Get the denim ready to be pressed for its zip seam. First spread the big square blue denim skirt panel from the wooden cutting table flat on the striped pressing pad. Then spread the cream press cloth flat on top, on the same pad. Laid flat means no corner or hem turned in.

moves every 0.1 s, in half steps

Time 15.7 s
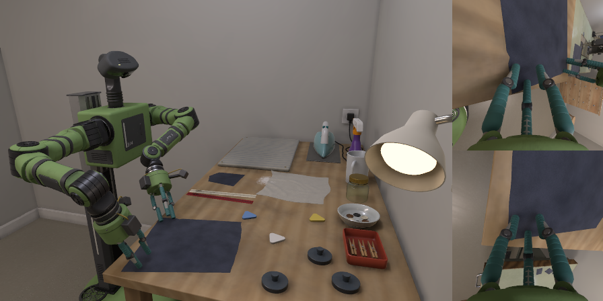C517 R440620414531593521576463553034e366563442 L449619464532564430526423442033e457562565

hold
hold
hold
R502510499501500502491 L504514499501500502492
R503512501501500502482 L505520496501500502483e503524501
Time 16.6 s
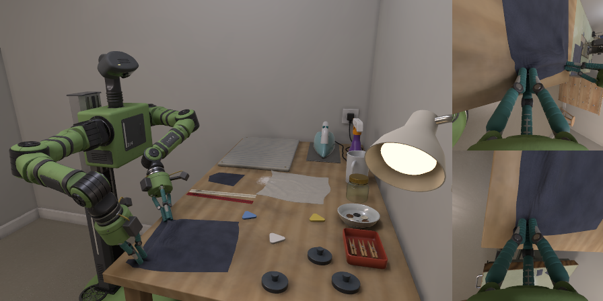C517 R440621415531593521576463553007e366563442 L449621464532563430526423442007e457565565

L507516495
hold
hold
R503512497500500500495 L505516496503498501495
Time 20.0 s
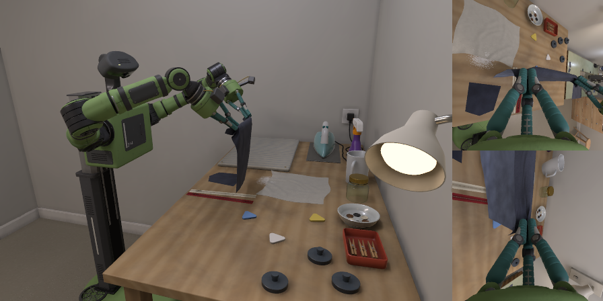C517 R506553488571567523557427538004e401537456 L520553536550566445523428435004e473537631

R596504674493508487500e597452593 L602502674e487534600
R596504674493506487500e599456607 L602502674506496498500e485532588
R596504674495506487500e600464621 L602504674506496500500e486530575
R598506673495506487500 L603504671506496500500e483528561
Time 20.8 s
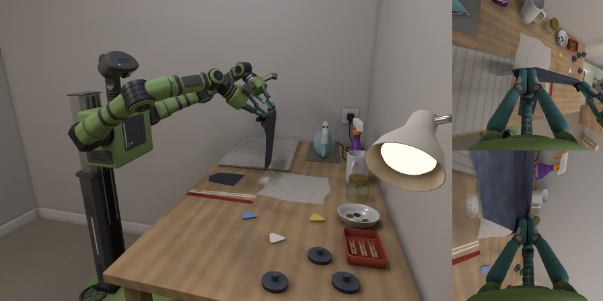C517 R535554540579559515551423538004e431528494 L552554587553569450525431432004e469545651

R590506665509500482500 L595504666503494490500e505504496
R581510658524492477500 L586510658503492484500e503508503
R573512646539484471500 L576512647503492478500
R563514628549478470500 L564514632501492474500
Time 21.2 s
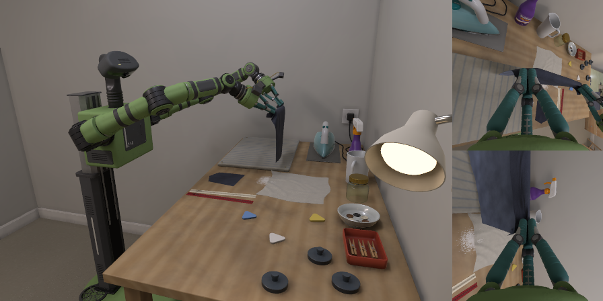C517 R547555565584550522542415532004e440537517 L565555612558566452523431432004e470546651

R553514608551476469500 L553512615501492472500
R541512581544478474500 L540510588500492477500
R530510555533484480500 L528508562500494483500
R519506529521492488500 L515504537500496489500
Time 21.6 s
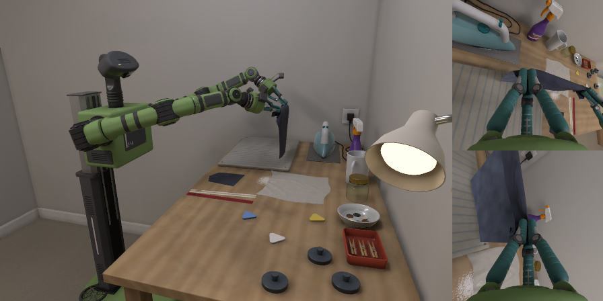C517 R554557580586531541527405515004e443548525 L572557627567558455517428433004e469550654

hold
hold
hold
hold
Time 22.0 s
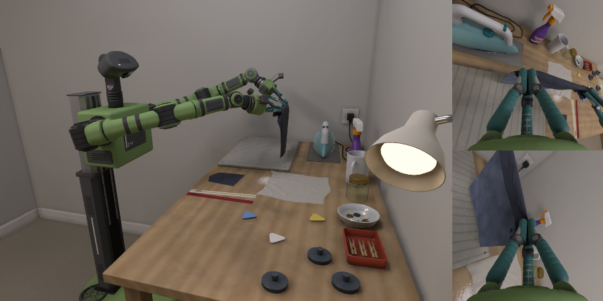C517 R555557582586526544524404510004e444551527 L573557629569557455515428433004e469551655

hold
hold
hold
hold
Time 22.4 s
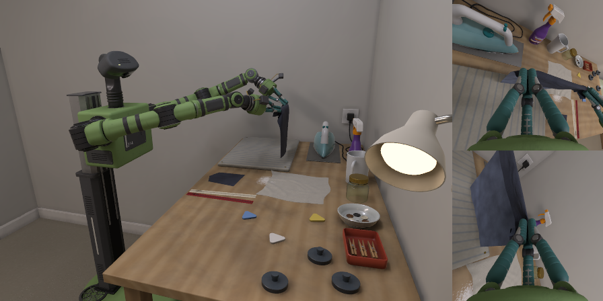C517 R555557582586526544524404510004e444551527 L573557629569557455515428433004e469551655

R501500497
hold
hold
hold
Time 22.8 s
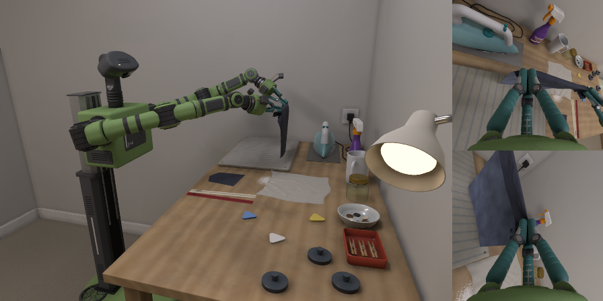C517 R555557581586526544524404510004e444551527 L573557629569557455515428433004e469551655

hold
hold
hold
hold
hold
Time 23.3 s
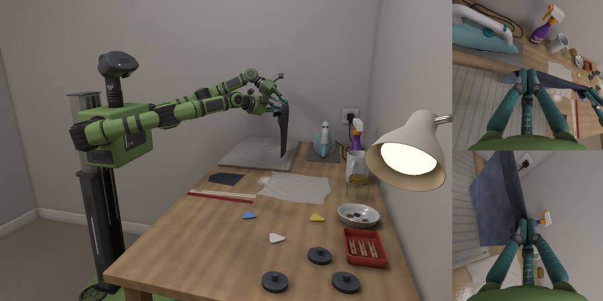C517 R555557581586526544524404510004e444551527 L573557629569557455515428433004e469551655

hold
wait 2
R500502500499500498500 L501502502
R498510501495504498500 L500510500501500504500
R496522501490508495500 L496522501503502508500
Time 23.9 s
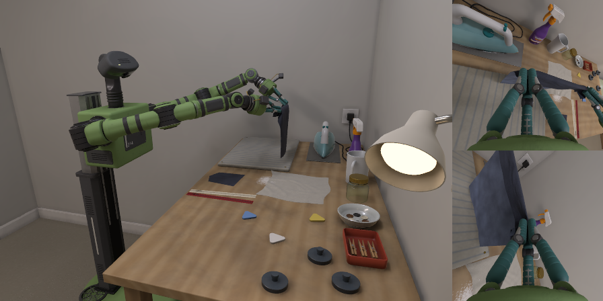C517 R555558581586526544524403511003e444551527 L573557629569557455516428433004e469551655

R491540503481514494500 L492540503505502515500
R483554506473520497500e494476500 L485554505507504521500
R462554513471518508500e492466501 L462554513508508529500
R438542522473514525500 L438544522508512533500
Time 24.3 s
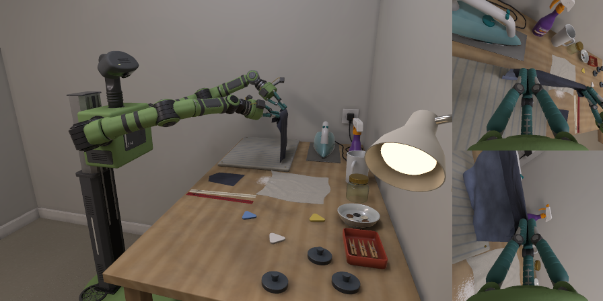C517 R553565583589529534524405520003e443548526 L571564630563564456521431430004e470551653

R415532528476508540500 L413534531508514535500
R398532534478504550500 L398532536510516535500
R390544537481500555500 L390542537512516534500e461506565
R391558539485498554500 L391558539515516531500
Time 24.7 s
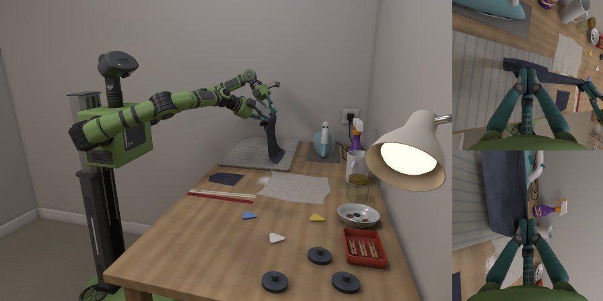C517 R540570587582551526544415529003e441541526 L558569634547576455527439425004e466552660

R396574537490496550500 L396576537514516527500
R402588535493496545500 L402590535513516525500
R407598531496494542500 L408600533512514523500
R413604529497496539500 L411606530512514523500
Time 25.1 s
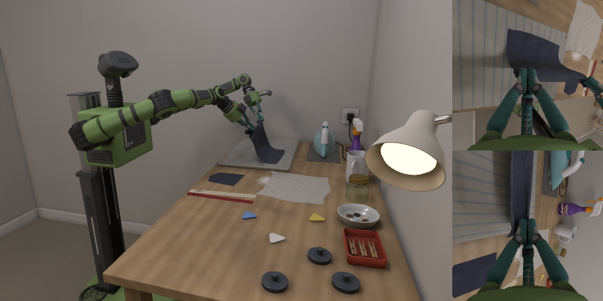C517 R525581593566571524563430534003e440540526 L543581639533584457528448419004e458556671

R416608528498496537500 L413608529512514521500
R416608528498496537500 L413610529512514521500
R415610528498496535500 L413610531512514521500
R416608528498496535500 L415610530512514521500
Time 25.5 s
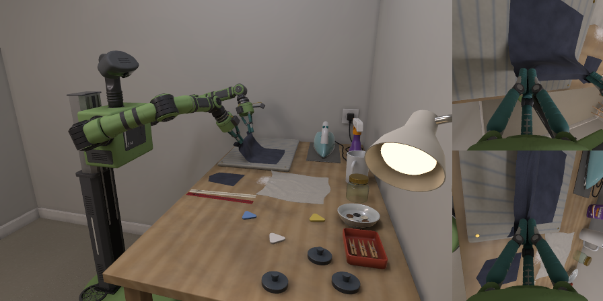C517 R512598597551582525574443536003e442544526 L530597644521590461528456414004e451562678

R431604522498496530500 L430606525509512518500
R450598516498496524500 L449598518507510514500
R471580508 L472582510
R488564502 L489564506
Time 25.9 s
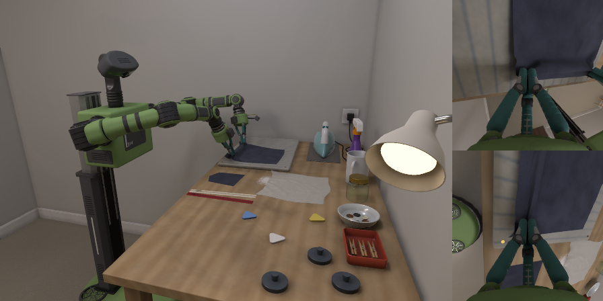C517 R503613600539589525580454538003e443551528 L521612647511592464526462411004e446565682

R497540499 L497542503
L501524502
hold
hold
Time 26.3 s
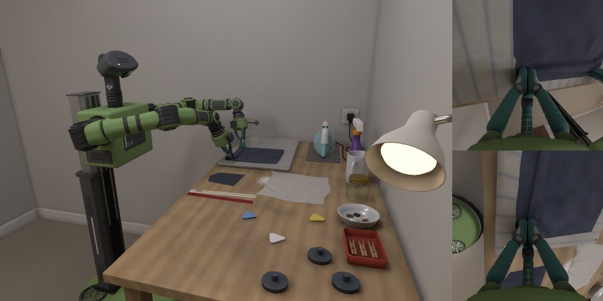C517 R503617600539589525580454538003e444553528 L520617647511593464526462411004e446566682

hold
hold
R500504500499500503510 L501502502500500500510
R498500501499500503518 L496500501500500500518
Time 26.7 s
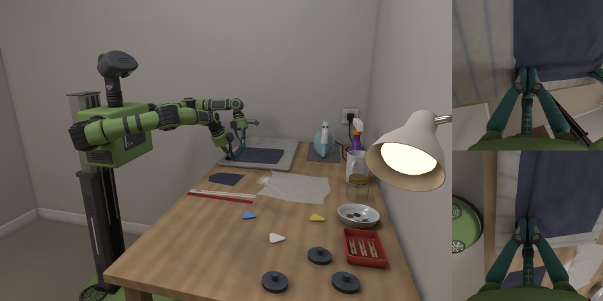C517 R503616600539589525580454538010e444553528 L520616647511593464526462411012e446566682

R496498501 L494498500
R496500501499500503515 L492502501501500502515
R497498503 L491502499
R497500503500500500515 L492502501501500502516
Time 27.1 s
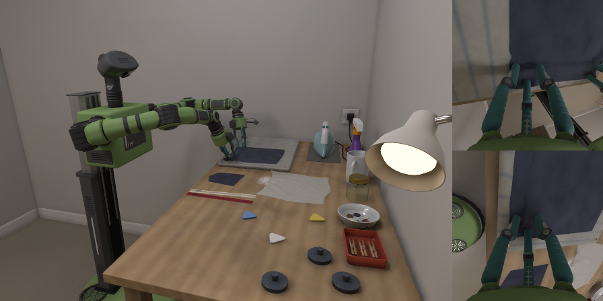C517 R502616600538589525581455538035e444552528 L519616647511593464526462411036e445566683

R499500504 L493502498
R499500504500500500509 L494504500500500500509
R501498504 L496500499
R501492504 L498494501
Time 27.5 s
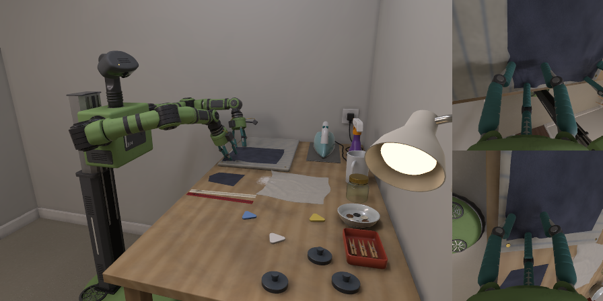C517 R502616601538589525581455538051e444552528 L518615647511593464526462411051e444566683

R501480502 L498482501
R502462499 L501464497
R506432492 L503434490
R508408476501498497496 L510410475500498500497
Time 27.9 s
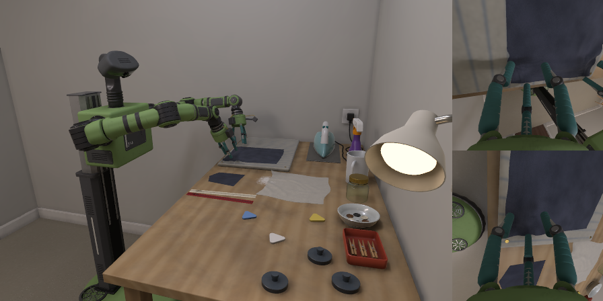C517 R502610600538589525581455538052e443550528 L518610646511593464526462411052e444565683

R523414434501494496500 L527416431497496499500e540476469
R538438387502490495497 L546436384497494499494
R554468347502486493500 L560466345495490498500
R563486325504484492497 L571484322495490498500
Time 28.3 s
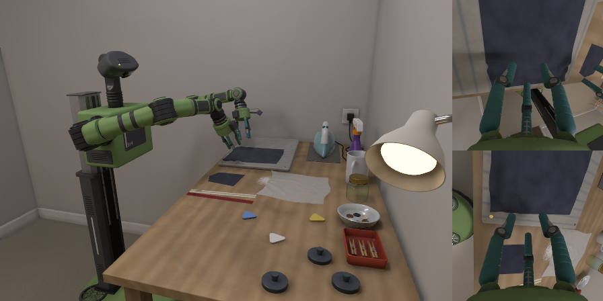C517 R508600585539588528577452542044e443545516 L524600630513592463529461413046e452562677

R565496318504484492500e487518367 L572494315492488496500
R563500319503484490500 L572498315492488496495
R562502317503484490497 L570498316492488494500e584486385
R562500317503484490495 L570500314492488496497
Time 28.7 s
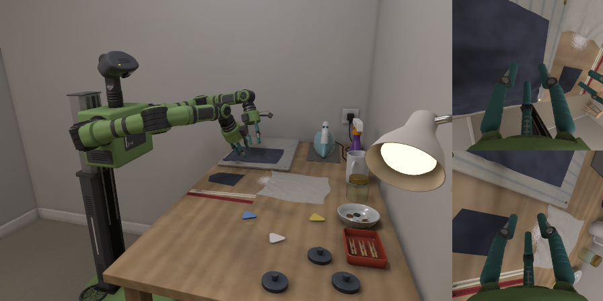C517 R517600558541585533571448547039e440549496 L535600603516590460533457416039e465561663

R563502314501484491500 L572500313492488496500
R564502314501486491497 L574500313492488494500
R563502314500486489500 L572500313492488494497
R562506321502486489500 L569504318492488494496
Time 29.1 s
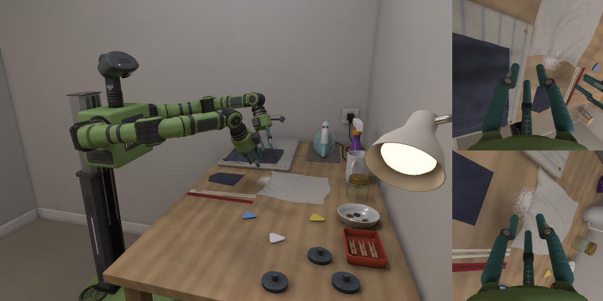C517 R527600530542583537565444552035e437555486 L546599575520588458537453420034e476559640

R551528346501486491500 L560526345492490496500
R539550382502490493500 L546548380494492496500
R523562428 L530562428
R513558466499496496500 L515560465
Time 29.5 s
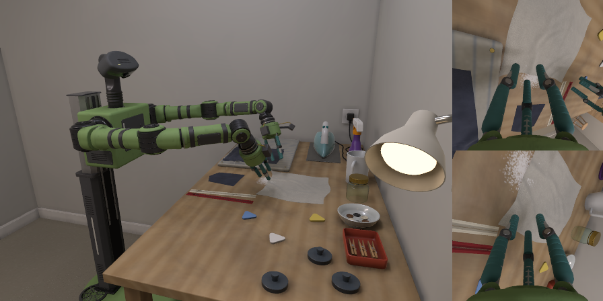C517 R533606512543581540560441554035e439562487 L553606556523587456540451423034e479562616

R506538487 L507540489497498499500
L502522499
L502508499
hold
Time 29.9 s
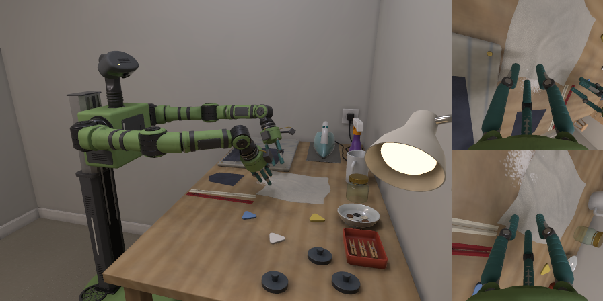C517 R533610511543581540559441555035e439565487 L553609556523587456540450423034e479564615

R500502500
hold
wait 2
R498500501
hold
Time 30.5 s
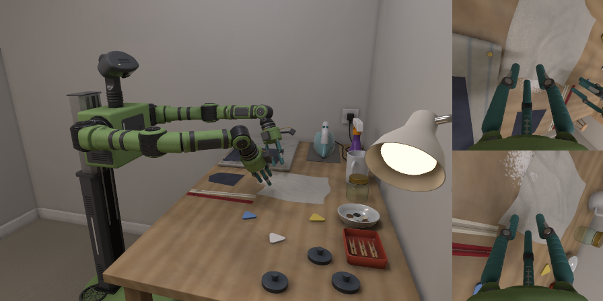C517 R533610511543581540559441555035e439565487 L554609556523587456540450423034e479564614

hold
hold
R500500500
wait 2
R502512499502502499500 L502512499500496500500
R503524501 L504524499500492500500
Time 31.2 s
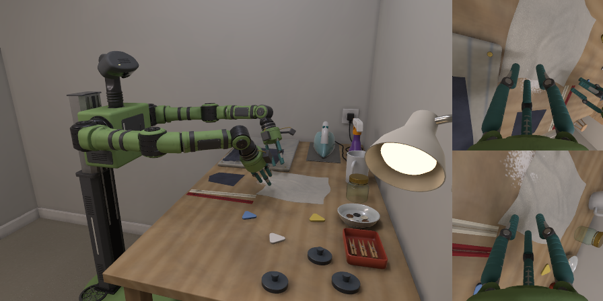C517 R533610511543581540559441555035e439565487 L554610556523586456541450424034e479565614

R504546501503502497500 L506546498500488500500
R506560500504502494500 L508560499500486500500e501522502
R506560498 L508560499
R504550499 L504550501
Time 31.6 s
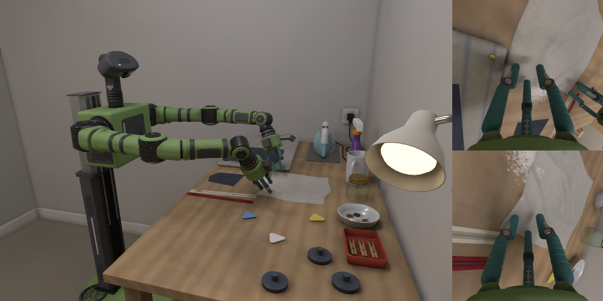C517 R534619511545579541559439553035e438570486 L555618555526587457545450426034e479568615

R502530499 L502530499500496500500
hold
hold
hold
hold
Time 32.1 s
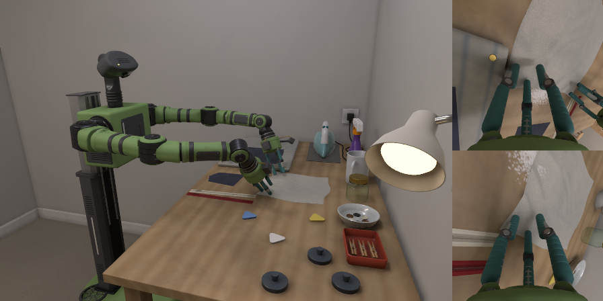C517 R534619511547578541558438553035e438571486 L555620555527586458546450427034e479569615

R505516496499500503490 L501512497501500502492
R507516495499500503481 L501514496501500502483
R509518495 L502514493
R508514497501500502492 L500512494500500500492
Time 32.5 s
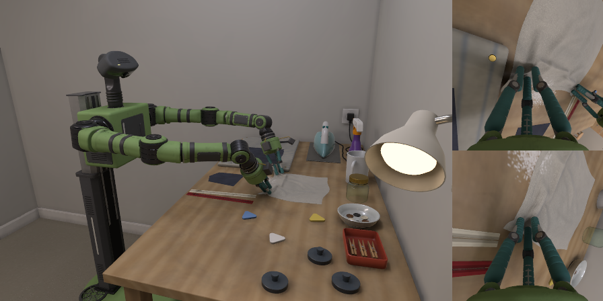C517 R535620510546578541558438553015e439572488 L555620555527587458546450427017e479569614

R508516497 L500514494
R508514497 L502512493
hold
hold
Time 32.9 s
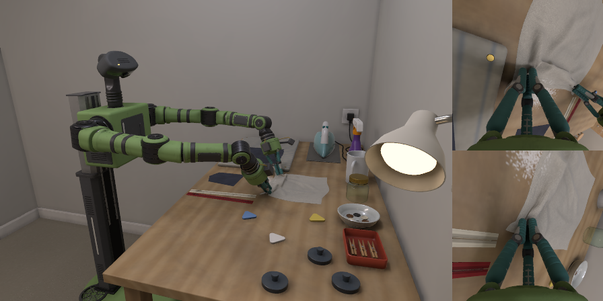C517 R535621510546578542558438552007e440572490 L554621555528586458546449427006e479570614

hold
R504514499498500501493 L501512497501502502494
L501512497
hold
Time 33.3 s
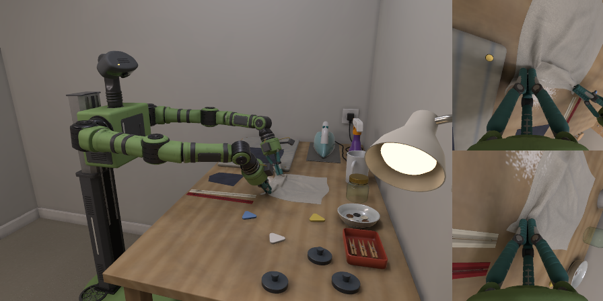C517 R535621510546578542558438552003e440572490 L554621555527586457546449427004e479570614

hold
R503512497499500503500
hold
hold
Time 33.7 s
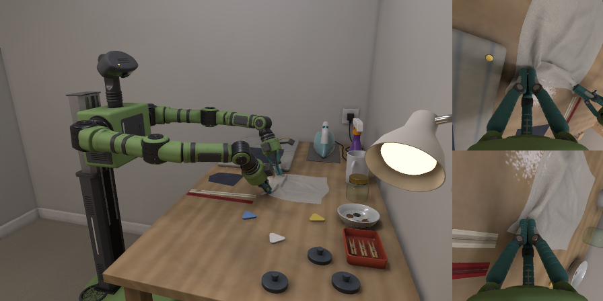C517 R536621510546578542558438552002e440572490 L554621554527586457546449427004e479570614

hold
hold
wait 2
R502502499 L501508497
R502490499499500503517 L501504497
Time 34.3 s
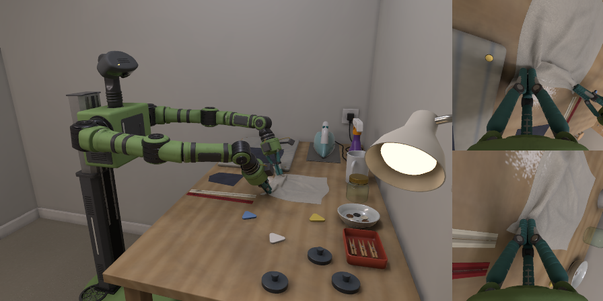C517 R536621510546578541558438552002e440572491 L554621554527586457546449427004e479570614

R504468501 L501500497
R507446502500500500531 L502498499
R506438506 L500496500
R506444506
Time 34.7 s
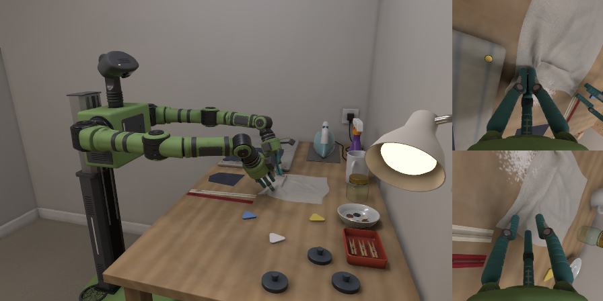C517 R536615510546579541559438552033e440569491 L555621554527587458546450427004e479569614

R504464505
hold
hold
hold
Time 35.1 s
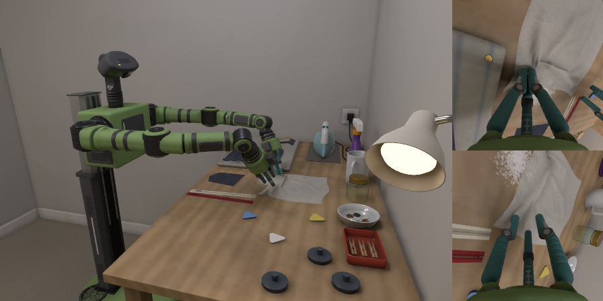C517 R537611511546579541559438552033e441567492 L554621554527587458546450427004e479569614

hold
hold
hold
hold
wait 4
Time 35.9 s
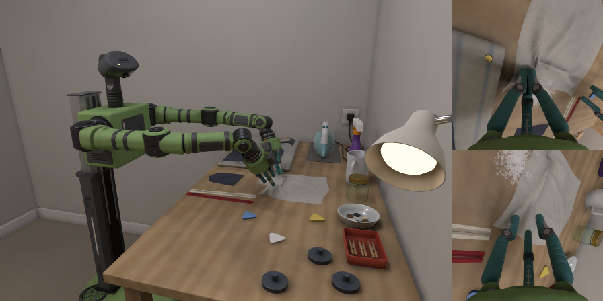C517 R537611511546579541558438552033e441566492 L554621554527587458546450427004e479569614

hold
hold
hold
hold
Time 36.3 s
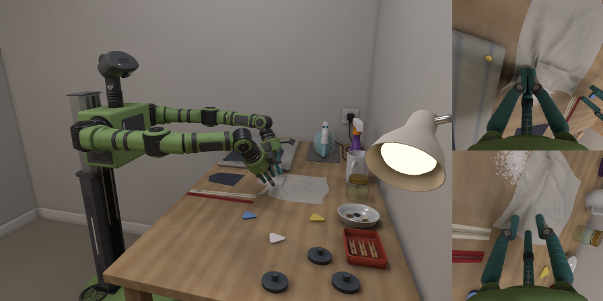C517 R537611511546579541558438552033e441566492 L554621554527587457546450427004e479569614

hold
hold
hold
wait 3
R500502500
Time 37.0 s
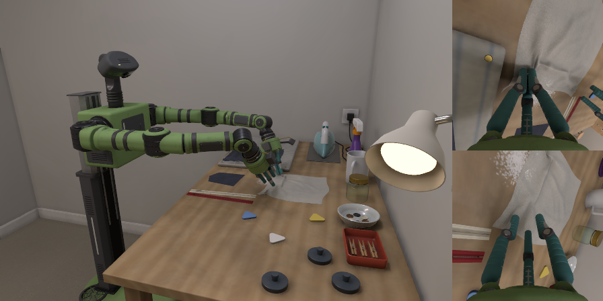C517 R537611511546579541559438552033e441567492 L554621554527587458546450427004e479569614

R497512499
R495526498
R492544494500502500500
R492558494500504500500
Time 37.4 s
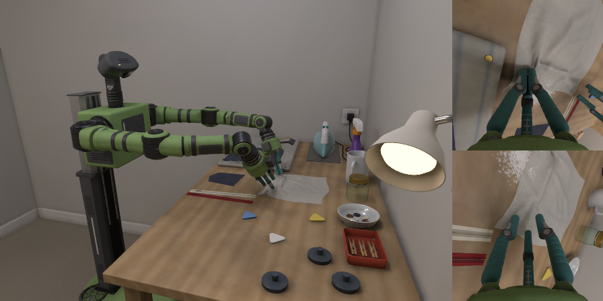C517 R536615511546579541559438552033e440568490 L554621554527587457546450427004e479569614

R494558494
R495548498
R497530499
hold
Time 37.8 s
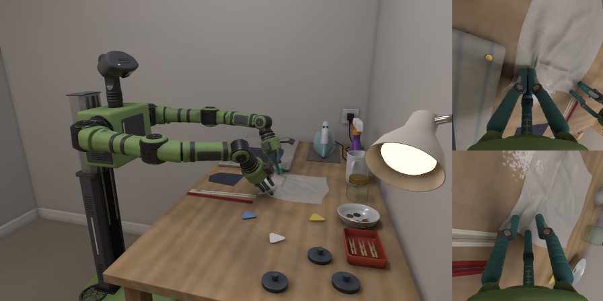C517 R536620510548578541559437551033e439571488 L554620554527586457546450427004e479569614

hold
hold
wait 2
L506504498
L506506498
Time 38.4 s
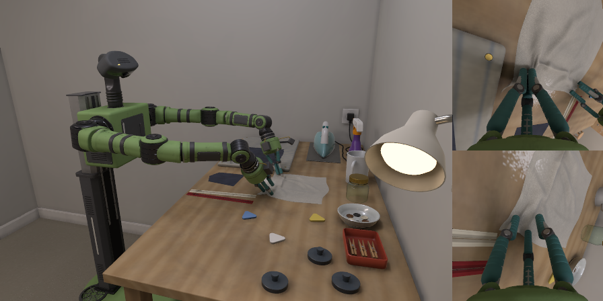C517 R536620510548578541559437551033e439572488 L554620554527586457546450427004e479569614

hold
hold
hold
hold
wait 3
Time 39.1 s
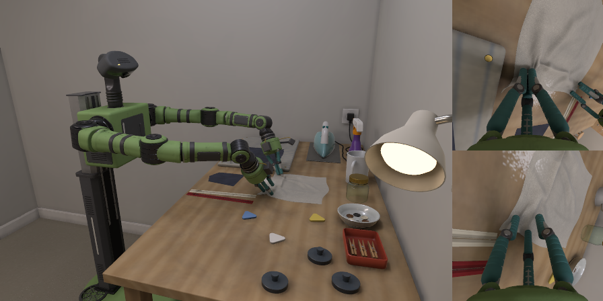C517 R536620510548578541559437551033e439572488 L554621554527586457546450427004e479569613

R501520497499500504492
R505522496499500504483 L504502499
R507522495
R508518497499498503493
